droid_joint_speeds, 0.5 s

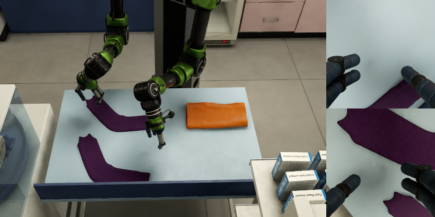R joints -25 8 104 -44 -113 -95, 485 -110 234, 3 0 -100, -23 97 -1, 52, tips 0 -35 146, 12 34 147, -12 35 147. L joints -3 5 108 -35 -92 -126, 516 258 234, -1 0 -100, 51 86 0, 53, tips 0 36 146, 12 -34 146, -12 -34 146. Torso joints 658. Base. Camera 1238 735 1433, -56 -34 -76, -53 85 0

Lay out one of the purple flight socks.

[0.03, 0.50, -0.89, 0.17, -0.02, 0.67, 0.58, 0.000, 0.000, 0.000, 0.000, 0.000, 0.000, 0.000, 0.000, 0.000, 0.07, 0.47, -0.83, -0.14, -0.04, 0.67, 0.58, 0.000, 0.000, 0.000, 0.000, 0.000, 0.000, 0.000, 0.000, 0.000, 0.000, 0.000, 0.000, 0.000]
